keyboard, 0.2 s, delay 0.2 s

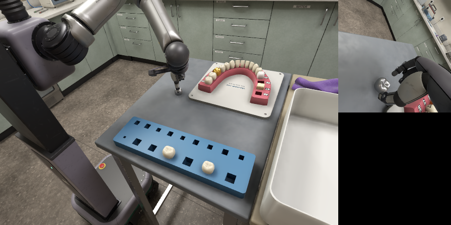R -24 437 630, 0 100 0, 0 0 100, 27, tips 13 12 104, 13 67 105, 6 36 62, -9 34 55. Base. Camera 477, -9 67 74, 99 13 0

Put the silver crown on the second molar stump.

> f9 e1
